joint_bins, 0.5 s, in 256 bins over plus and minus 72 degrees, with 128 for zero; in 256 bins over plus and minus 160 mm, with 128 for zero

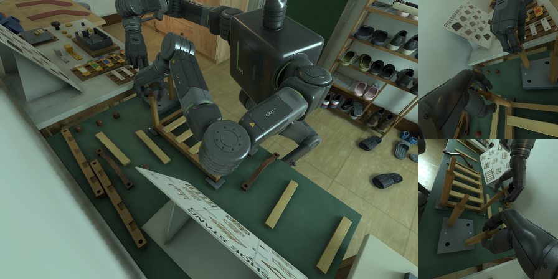R joints 91 69 -71 111 115 -74 -41, 425 -236 160, 1 0 -100, 14 99 0, 15, tips 15 32 125, 24 62 126, 6 62 126, -9 41 59, -21 41 54. L joints 95 20 -75 115 61 -82 55, 440 -58 169, 1 -2 -100, -79 61 -2, 34, tips 15 -22 125, 24 -71 125, 6 -71 125, -10 -41 67, -21 -39 59. Torso joints 190. Base. Camera 533 550 635, -32 -58 -75, -91 41 7

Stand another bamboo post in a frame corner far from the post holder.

131 127 131 127 130 124 130 2 128 128 128 128 128 128 128 128 128 128 128 128 128 128 128 131 128 131 126 133 125 127 92 128 128 128 128 128 128 128 127 128 128 128 128 128 128 128 128 128 128 128
